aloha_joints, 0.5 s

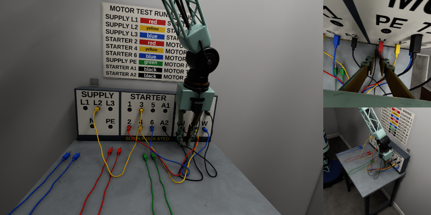R joints 40 58 83 22 35 -82, 796 -544 44, 21 10 -97, 42 -91 0, 21. Torso joints 201. Base. Camera 155 -617 337, 93 27 -24, 29 -95 7
[0.695, 1.016, 1.456, 0.388, 0.604, -1.437, 0.12, 0.201, 0.000, 0.000, 0.000]

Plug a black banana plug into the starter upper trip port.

[0.693, 0.996, 1.511, 0.411, 0.566, -1.463, 0.12, 0.201, 0.000, 0.000, 0.000]
